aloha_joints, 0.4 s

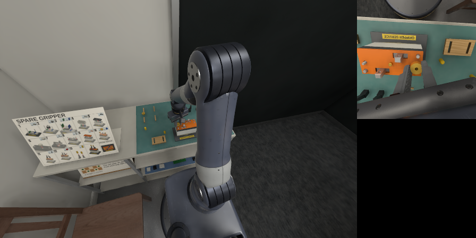R joints -6 29 103 1 48 166, 436 49 133, 0 0 -100, -33 94 0, 22. Torso joints 514. Base. Head -13 52. Camera 14 151 732, 60 -15 -79, -23 -97 1
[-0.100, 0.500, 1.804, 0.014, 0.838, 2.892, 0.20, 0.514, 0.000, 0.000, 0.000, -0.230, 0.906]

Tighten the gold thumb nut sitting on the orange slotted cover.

[-0.103, 0.499, 1.802, 0.012, 0.840, 2.891, 0.34, 0.514, 0.000, 0.000, 0.000, -0.229, 0.906]
